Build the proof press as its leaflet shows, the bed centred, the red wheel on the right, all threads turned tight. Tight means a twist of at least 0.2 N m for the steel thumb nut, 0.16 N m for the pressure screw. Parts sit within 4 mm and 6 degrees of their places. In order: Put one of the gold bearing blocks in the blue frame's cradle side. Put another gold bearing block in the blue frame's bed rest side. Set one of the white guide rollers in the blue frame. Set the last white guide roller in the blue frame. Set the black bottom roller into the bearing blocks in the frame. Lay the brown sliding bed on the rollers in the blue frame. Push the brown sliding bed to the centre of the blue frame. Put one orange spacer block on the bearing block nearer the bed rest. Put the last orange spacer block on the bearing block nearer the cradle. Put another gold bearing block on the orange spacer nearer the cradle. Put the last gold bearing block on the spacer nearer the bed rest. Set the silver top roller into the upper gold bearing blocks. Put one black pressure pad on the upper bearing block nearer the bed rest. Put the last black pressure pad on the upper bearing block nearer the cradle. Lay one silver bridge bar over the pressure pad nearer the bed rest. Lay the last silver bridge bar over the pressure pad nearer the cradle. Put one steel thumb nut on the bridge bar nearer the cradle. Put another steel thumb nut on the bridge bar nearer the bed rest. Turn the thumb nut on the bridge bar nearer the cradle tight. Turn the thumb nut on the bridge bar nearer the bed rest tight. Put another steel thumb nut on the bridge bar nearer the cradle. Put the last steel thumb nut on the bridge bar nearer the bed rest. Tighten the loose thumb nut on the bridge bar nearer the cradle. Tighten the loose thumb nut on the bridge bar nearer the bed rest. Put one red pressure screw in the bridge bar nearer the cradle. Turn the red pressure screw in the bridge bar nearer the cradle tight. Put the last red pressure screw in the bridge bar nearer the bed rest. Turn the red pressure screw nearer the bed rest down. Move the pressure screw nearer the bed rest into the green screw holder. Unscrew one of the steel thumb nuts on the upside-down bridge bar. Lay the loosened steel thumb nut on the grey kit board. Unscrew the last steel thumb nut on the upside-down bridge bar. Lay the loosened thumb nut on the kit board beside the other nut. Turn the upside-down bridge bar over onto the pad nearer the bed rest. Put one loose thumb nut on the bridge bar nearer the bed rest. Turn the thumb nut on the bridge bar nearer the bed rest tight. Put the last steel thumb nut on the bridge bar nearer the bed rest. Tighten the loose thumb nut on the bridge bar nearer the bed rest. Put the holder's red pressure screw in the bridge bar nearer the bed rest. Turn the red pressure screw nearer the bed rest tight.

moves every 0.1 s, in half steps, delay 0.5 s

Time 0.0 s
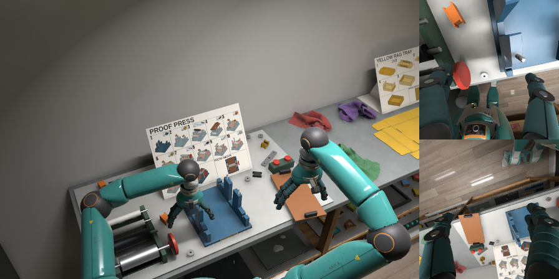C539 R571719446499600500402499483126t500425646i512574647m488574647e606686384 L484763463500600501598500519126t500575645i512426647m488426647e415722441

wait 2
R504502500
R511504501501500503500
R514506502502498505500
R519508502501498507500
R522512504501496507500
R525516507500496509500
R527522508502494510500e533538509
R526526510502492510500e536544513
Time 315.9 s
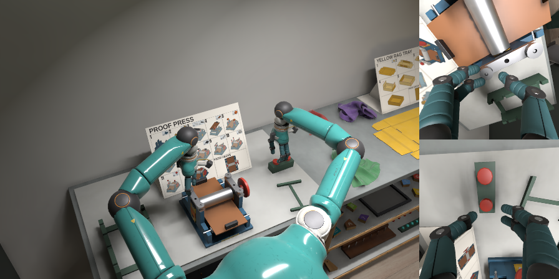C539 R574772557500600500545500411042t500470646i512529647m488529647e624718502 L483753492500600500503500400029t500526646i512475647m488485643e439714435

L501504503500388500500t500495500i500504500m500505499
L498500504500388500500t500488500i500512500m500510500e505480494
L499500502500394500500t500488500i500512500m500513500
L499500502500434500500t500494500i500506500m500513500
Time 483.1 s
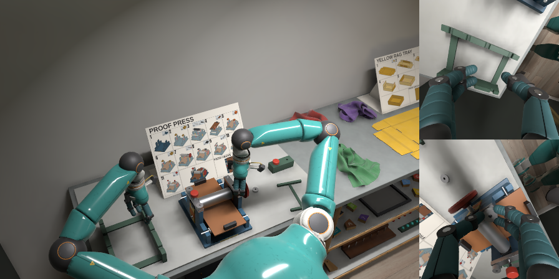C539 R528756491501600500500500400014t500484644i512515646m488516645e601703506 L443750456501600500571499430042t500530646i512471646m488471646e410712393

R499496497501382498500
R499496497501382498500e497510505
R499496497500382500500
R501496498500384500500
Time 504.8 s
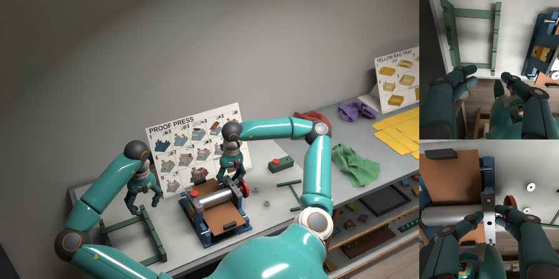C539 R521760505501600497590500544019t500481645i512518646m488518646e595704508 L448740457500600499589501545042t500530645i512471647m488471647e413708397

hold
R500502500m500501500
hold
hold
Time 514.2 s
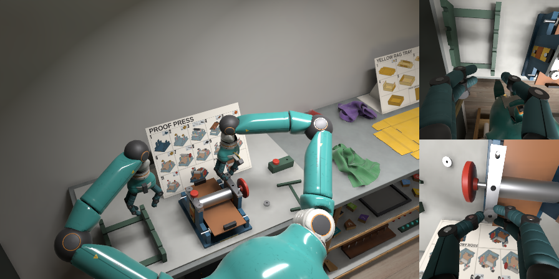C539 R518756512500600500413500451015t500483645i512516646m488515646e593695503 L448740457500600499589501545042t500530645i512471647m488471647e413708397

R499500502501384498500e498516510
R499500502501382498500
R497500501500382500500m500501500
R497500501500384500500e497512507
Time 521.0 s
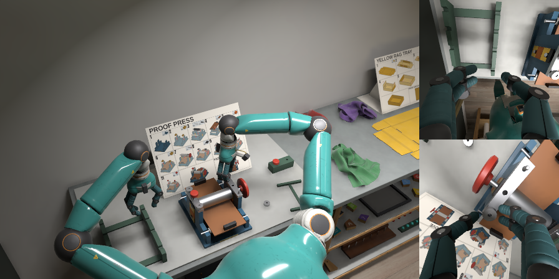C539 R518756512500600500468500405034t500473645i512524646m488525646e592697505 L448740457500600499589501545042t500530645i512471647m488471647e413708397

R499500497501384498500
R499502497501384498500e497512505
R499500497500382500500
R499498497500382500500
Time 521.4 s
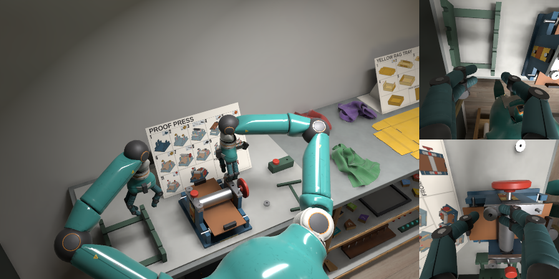C539 R517756512500600500554500416034t500474645i512525647m488525646e592701507 L448740457500600499589501545042t500530645i512471647m488471647e413708397

R501500498501382498500
R501500498501382498500e497510505
R501500498501382498500
R503500499500382500500
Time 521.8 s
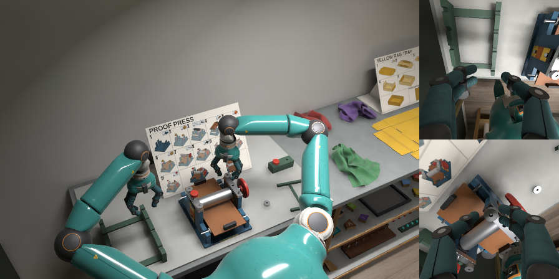C539 R517756511500600500599500489034t500474645i512525647m488525646e592703508 L448740457500600499589501545042t500530645i512471647m488471647e413708397

R503502499498384499500e500512504
R504500500501384498500
R502498501501382498500
R502500501501382498500e497512505
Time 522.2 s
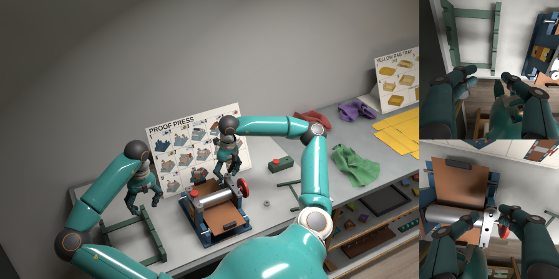C539 R517756511500600500570500571034t500474645i512525647m488525646e592707510 L448740457500600499589501545042t500530645i512471647m488471647e413708397

R502502501501382498500
R504502502500384500500t500504500i500495500m500496500
R501502503498384499500t500512500i500489500m500489500e500512504
R501500503501390498500t500507498i500494498m500495499
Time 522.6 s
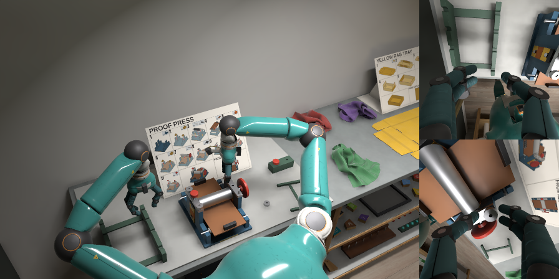C539 R518756510500600500489500599034t500474645i512525647m488525646e592710511 L448740457500600499589501545042t500530645i512471647m488471647e413708397

R500500500501432498500t500502500i500497500m500498500
R500500500500476500500t500502500i500498500m500499500
Rt500514496i500489497m500490497
Rt500524489i500481492m500481493
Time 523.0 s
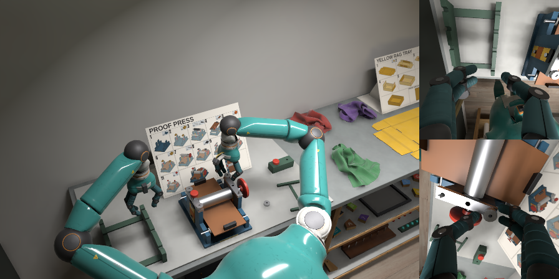C539 R518756511500600500416500554030t500476645i512522647m488523646e592713513 L448740457500600499589501545042t500530645i512471647m488471647e413708397

R500500500500510500500t500528485i500477490m500478491
R498500499500550500500t500526487i500479491m500480492
R498500499500594500500e500488496
R498500499499614502500t500524488i500482492
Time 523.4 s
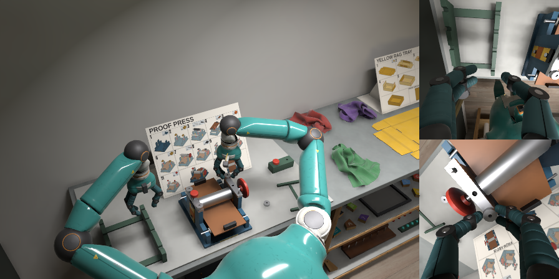C539 R518756511500600500401500514020t500481645i512517647m488518646e591714513 L448740457500600499589501545042t500530645i512471647m488471647e413708397

R498500499499618502500e503486495
R498500499500618500500t500523488
R498500499500618500500t500523489i500483493m500481492e501484494
R498500499499616502500
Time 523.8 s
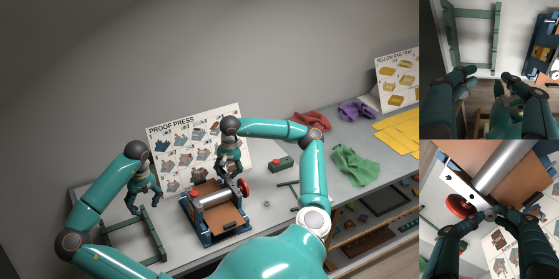C539 R518756511500600500408500540015t500484645i512514646m488517646e591714513 L448740457500600499589501545042t500530645i512471647m488471647e413708397

R498500499499616502500
R498500499499618502500e501484494
R498500499500618500500
R497500501500618500500
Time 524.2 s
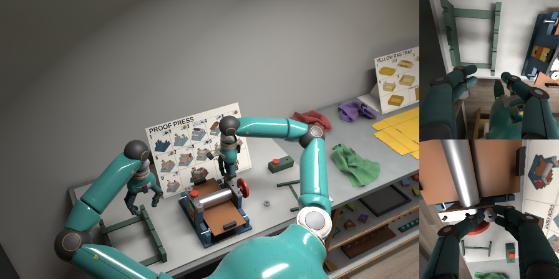C539 R518756511500600500484500599015t500484644i512514646m488517646e591710511 L448740457500600499589501545042t500530645i512471647m488471647e413708397

R497500501499618502500e502484492
R498500499501618503500
R498500499501618503500
R498500499499616502500t500521490e501486494
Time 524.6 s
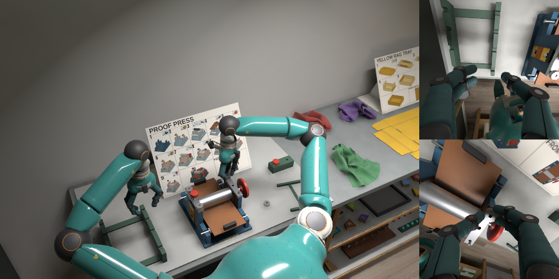C539 R518756511500600500558500581015t500484644i512515646m488517646e592708511 L448740457500600499589501545042t500530645i512471647m488471647e413708397

R500500500499616502500
R498500499500618500500
R498500499500618500500e500484491
R500500500499618502500
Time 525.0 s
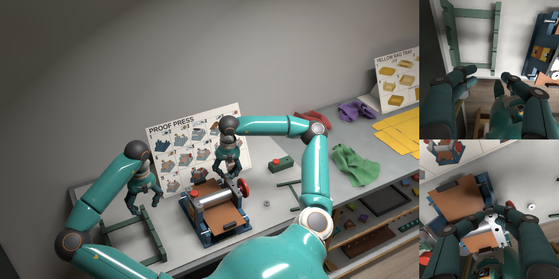C539 R517756511500600500600500505015t500484644i512515646m488517646e592705509 L448740457500600499589501545042t500530645i512471647m488471647e413708397

R500500500501618503500
R498500499502618501500e501482489
R498500499500616500500
R498500499499616502500
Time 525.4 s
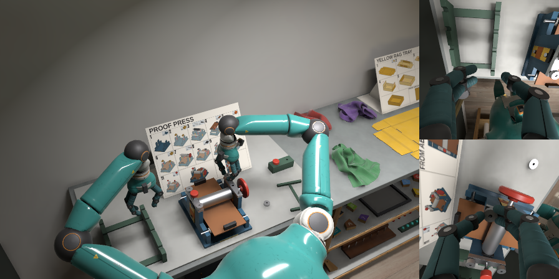C539 R518756512501600500566500425015t500484645i512515646m488517646e592702508 L448740457500600499589501545042t500530645i512471647m488471647e413708397

R499500497501618503500t500517493i500487495m500486495e502480487
R499500497502618501500t500506498i500496499m500495499
R499500497500610500500t500499500i500501500m500501500
R498500499500568500500t500498500i500502500m500502500
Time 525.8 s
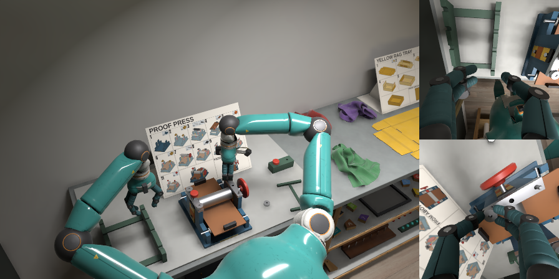C539 R518756512501600500483500401015t500484645i512515646m488517646e593699506 L448740457500600499589501545042t500530645i512471647m488471647e413708397

R499500502500516500500t500498500i500504500m500503500
R499500502500454500500t500497500i500505500m500504500
R499498502500406500500t500494499i500508500m500506500e501510507
R499498502500386500500t500493499
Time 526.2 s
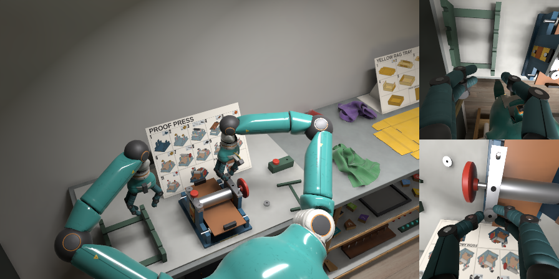C539 R518756511500600500413500451016t500482645i512515646m488517646e593695503 L448740457500600499589501545042t500530645i512471647m488471647e413708397

R499500502501382498500t500496500
R499502502501382498500e498514508
R497500501500384500500
R498498499500384500500
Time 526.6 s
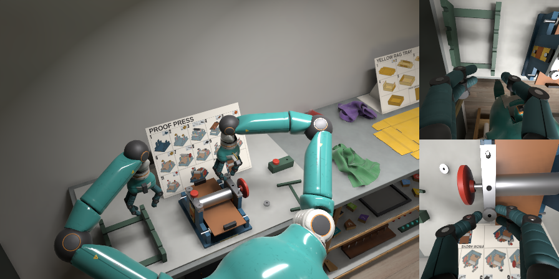C539 R518756511500600500416500446024t500479645i512519646m488521646e593695503 L448740457500600499589501545042t500530645i512471647m488471647e413708397

R498500499501382498500
R498502499501382498500e495510506
R496500498501382498500
R497498496500382500500
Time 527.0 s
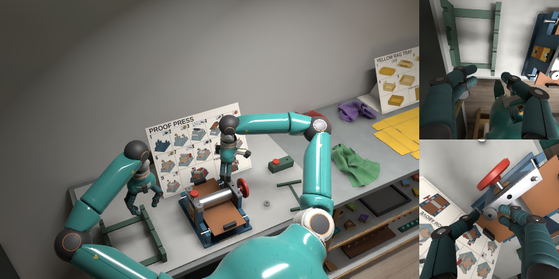C539 R518756512500600500490500401034t500474645i512525646m488525646e593698505 L448740457500600499589501545042t500530645i512471647m488471647e413708397

R499502497498382499500
R501500498501382498500e497510505
R501500498501382498500
R501500498500384500500
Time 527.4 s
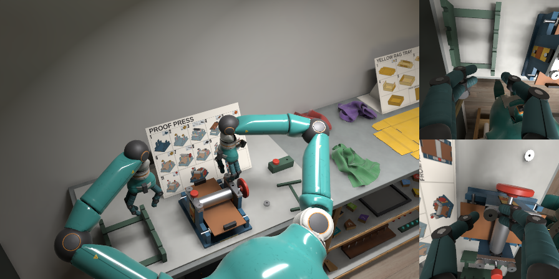C539 R517756512500600500571500430034t500474645i512525646m488525646e592701507 L448740457500600499589501545042t500530645i512471647m488471647e413708397

R501500498500384500500e497512505
R503500499501382498500
R501500498501382498500
R503500499500382500500e500512504
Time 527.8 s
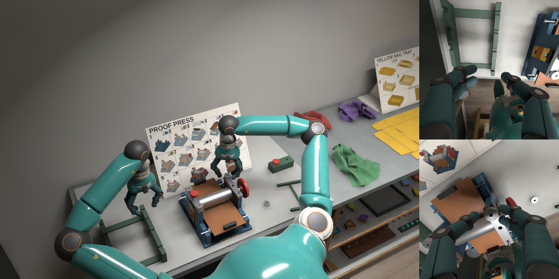C539 R517756511500600500599500512034t500474645i512525646m488525646e592705509 L448740457500600499589501545042t500530645i512471647m488471647e413708397

R502500501500382500500
R502500501501384498500
R502500501501382498500e497512505
R502502501499382497500
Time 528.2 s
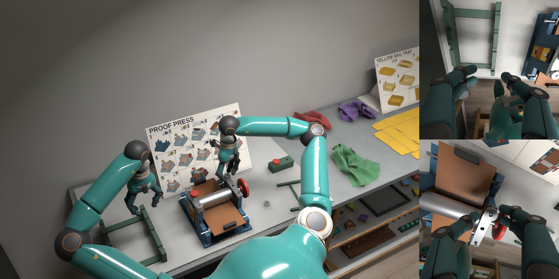C539 R518756511500600500553500585034t500474645i512525646m488525646e592708510 L448740457500600499589501545042t500530645i512471647m488471647e413708397

R504502502499382497500t500504500i500497500m500497500e500512504
R501502503500382500500t500511500i500489500m500489500
R501500503500392500500t500503500i500499500m500499500
R502500501501432498500t500511497i500491498m500492498
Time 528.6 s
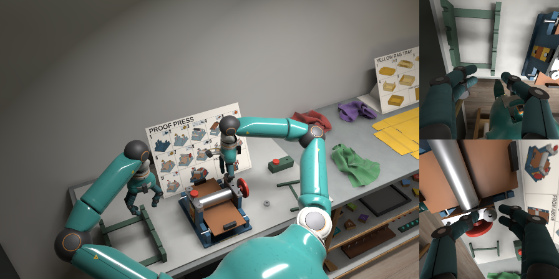C539 R518756511500600500467500594034t500474645i512525646m488525646e592711512 L448740457500600499589501545042t500530645i512471647m488471647e413708397

Rt500499500i500495500m500496500
Ri500496501m500497501
R500500500500500500500t500504499i500498499m500499500
Rt500517493i500490495m500491496
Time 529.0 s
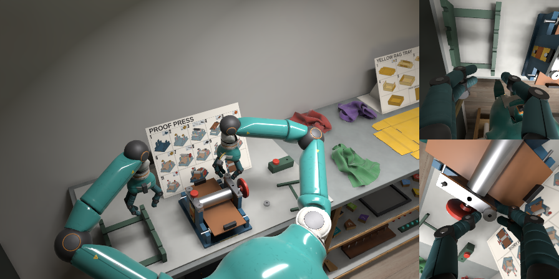C539 R518756511500600500406500534023t500480645i512519646m488520646e591714513 L448740457500600499589501545042t500530645i512471647m488471647e413708397

R500502500500508500500t500525488i500483492m500483492
R498502499500550500500t500523489i500482493e502488496
R499500497499594502500i500481492m500483493
R499500497499614502500t500522490i500482493
R496500498499618502500t500523489e501484494
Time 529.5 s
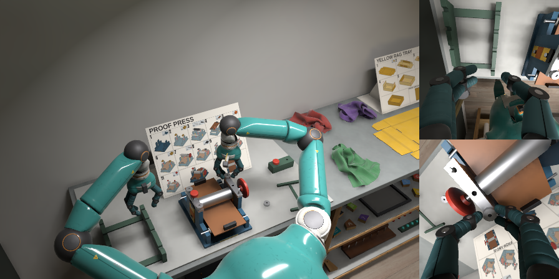C539 R518756511500600500401500515020t500480645i512517647m488517647e591715513 L448740457500600499589501545042t500530645i512471647m488471647e413708397

R496500498499618502500t500525487i500479491m500481492
R496500498499618502500
R496500500500618500500e498486495
R496500500500618500500
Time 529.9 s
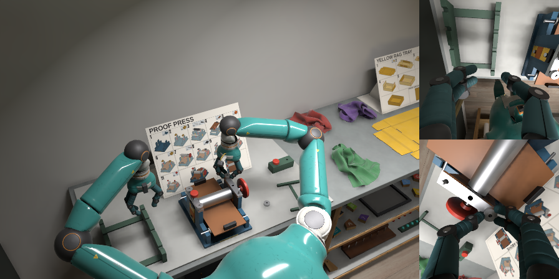C539 R518756511500600500413500549015t500484644i512516645m488515645e592713513 L448740457500600499589501545042t500530645i512471647m488471647e413708397

R496500500499618502500
R497500501499618502500e502482492
R497500501502616501500
R497500501502616501500
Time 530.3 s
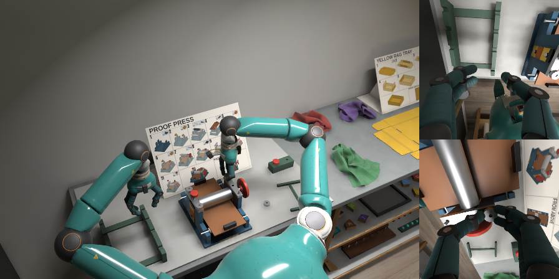C539 R518756510500600500484500599014t500484644i512516645m488515645e592711512 L448740457500600499589501545042t500530645i512471647m488471647e413708397

R497500501499618502500
R499500502499618502500e502484492
R499500502499618502500
R499500502499618502500
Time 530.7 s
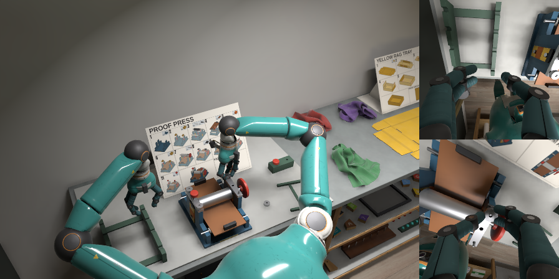C539 R518756511500600500567500574014t500484644i512516645m488515645e592707510 L448740457500600499589501545042t500530645i512471647m488471647e413708397

R499500502500618500500e502484492
R500500500500618500500
R500500500502618501500
R500500500501618503500e502484490
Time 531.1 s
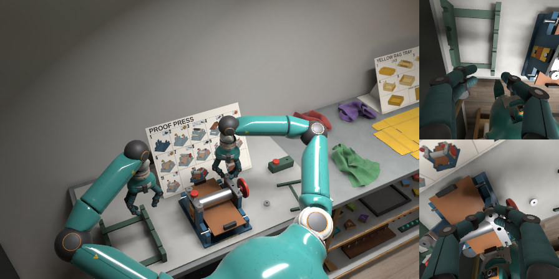C539 R517756511500600500600500494014t500485644i512516645m488515645e592704509 L448740457500600499589501545042t500530645i512471647m488471647e413708397

R501500498499618502500
R501498498500618500500
R501500498500616500500e501482489
R501500498502616501500t500519491i500485494m500485494
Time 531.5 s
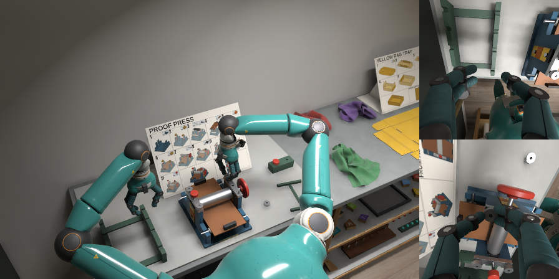C539 R518756512500600500558500418014t500484644i512516645m488515645e592701507 L448740457500600499589501545042t500530645i512471647m488471647e413708397

R499498497502618501500t500507497i500495498m500495498
R499500497499610502500t500499500i500501500m500501500
R499500497499568502500t500499500i500502500m500502500
R500500500500516500500t500498500i500503500m500503500
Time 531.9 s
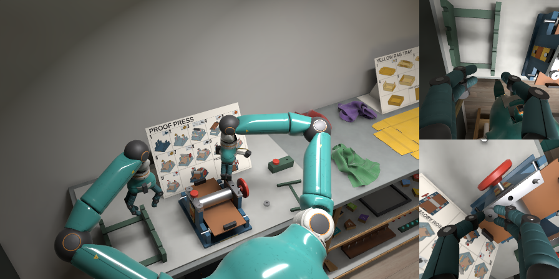C539 R518756512500600500472500404014t500484644i512516645m488515645e593698505 L448740457500600499589501545042t500530645i512471647m488471647e413708397

R500498500500458500500t500497500i500504500m500504500e498498499
R499498502500414500500t500494500i500507500m500507500
R499498502501394498500i500505501m500506501
R499500502501390498500t500496501i500504501
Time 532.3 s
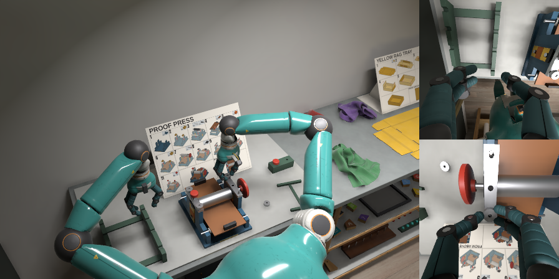C539 R518756511500600500409500459017t500482644i512517646m488516645e593695503 L448740457500600499589501545042t500530645i512471647m488471647e413708397

R497500501500390500500m500502501
R497500501500392500500e499510506
R497500501501392498500
R498500499501390498500m500501500
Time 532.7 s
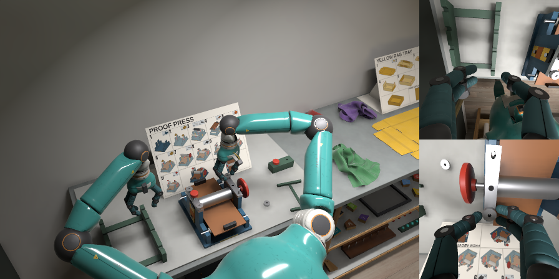C539 R518756511500600500421500439025t500478645i512521646m488520645e593695504 L448740457500600499589501545042t500530645i512471647m488471647e413708397

R498502499501390498500
R498500499500392500500e497510505
R498500499500392500500
R499500497501390498500
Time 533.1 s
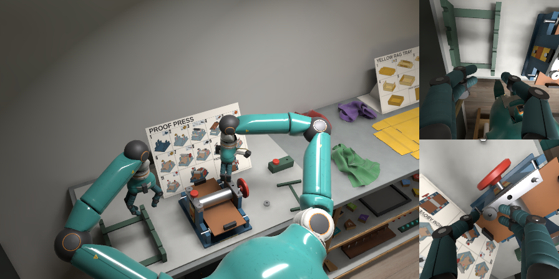C539 R518756512500600500492500400033t500474645i512525647m488524646e593699506 L448740457500600499589501545042t500530645i512471647m488471647e413708397

R499500497501390498500
R499500497500390500500e500510504
R501500498500392500500
R501500498501392498500
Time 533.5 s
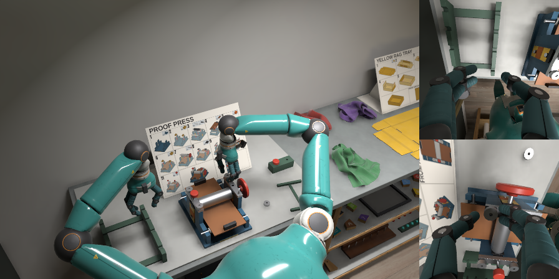C539 R517756512500600500568500427033t500474646i512525647m488525646e592702508 L448740457500600499589501545042t500530645i512471647m488471647e413708397

R501500498501390498500e497510505
R501500498499390497500
R503500499500392500500
R503502499500392500500e505512504
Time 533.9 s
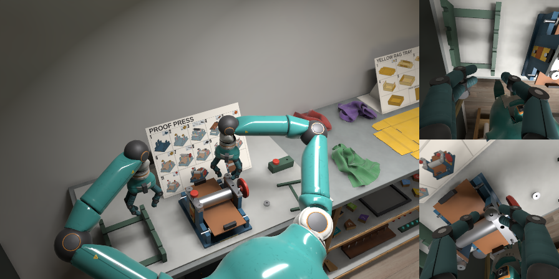C539 R517756511500600500600500502034t500474646i512525647m488525646e592705509 L448740457500600499589501545042t500530645i512471647m488471647e413708397

R502502501501390498500
R502500501501390498500t500504500i500496500m500496500
R502502501498392499500t500512500i500488500m500489500e500512504
R502500501498398499500t500512500i500488500m500489500
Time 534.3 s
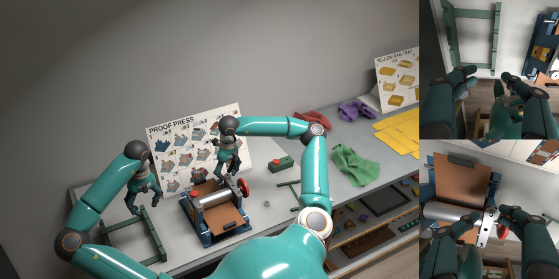C539 R517756511500600500566500575034t500474646i512525647m488525646e591707510 L448740457500600499589501545042t500530645i512471647m488471647e413708397

R502500501501436498500t500503499i500497499m500498499
Rt500511495i500493497m500493497
Rt500521489i500486493m500485493
Rt500526486i500481491m500480492
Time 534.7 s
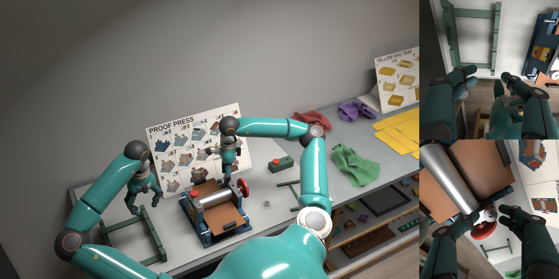C539 R518756511500600500489500599032t500475646i512524647m488525646e591711512 L448740457500600499589501545042t500530645i512471647m488471647e413708397

R500498500499508502500t500525486i500481492m500481492
R498498499499546502500t500526486i500481492m500480492
R497498501500588500500e500488496
R497498501500608500500i500481492
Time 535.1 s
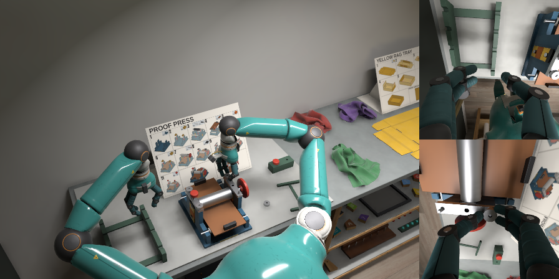C539 R518756511500600500444500583017t500483645i512516646m488518646e591712512 L448740457500600499589501545042t500530645i512471647m488471647e413708397

R497498501501612503500
R497498501499612502500e501484494
R497498501499612502500
R497498501500612500500
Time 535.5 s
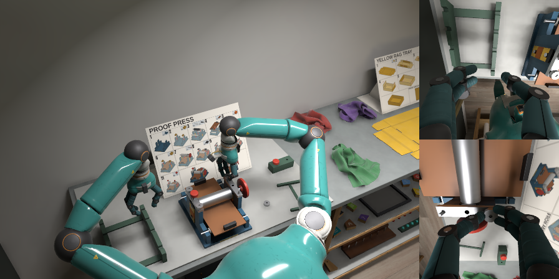C539 R518757510500600500457500590013t500485644i512515645m488516645e592712512 L448740457500600499589501545042t500530645i512471647m488471647e413708397

R497498501500612500500e499484493
R497498501499612502500
R500498500501610503500
R500498500499610502500e502484492
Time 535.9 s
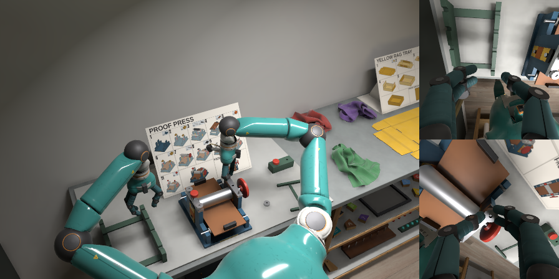C539 R518757511500600500538500593013t500485644i512515645m488516645e592709511 L448740457500600499589501545042t500530645i512471647m488471647e413708397

R500498500499612502500
R500498500500612500500
R500498500500612500500
R500498500499612502500e502482490
